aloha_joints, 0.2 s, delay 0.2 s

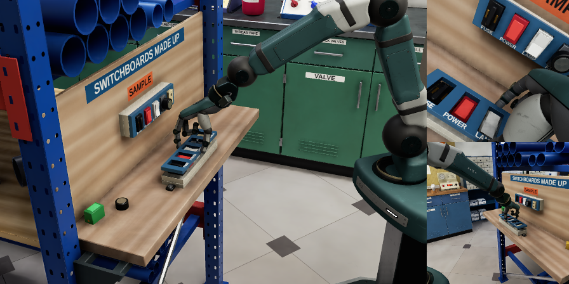R joints 25 11 113 17 22, 564 -202 916, 16 18 -97, 74 -67 0, 34, tips 15 14 124, 15 83 126, 7 44 63. Torso joints 470. Base. Camera 910 936 1551, -30 -83 -47, -94 34 -1
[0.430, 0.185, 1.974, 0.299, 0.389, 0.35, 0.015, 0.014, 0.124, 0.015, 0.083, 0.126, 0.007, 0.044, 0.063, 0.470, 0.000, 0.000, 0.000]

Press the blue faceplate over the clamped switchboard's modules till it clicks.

[0.430, 0.204, 1.991, 0.262, 0.388, 0.19, 0.016, 0.028, 0.123, 0.016, 0.070, 0.125, 0.007, 0.044, 0.063, 0.470, 0.000, 0.000, 0.000]
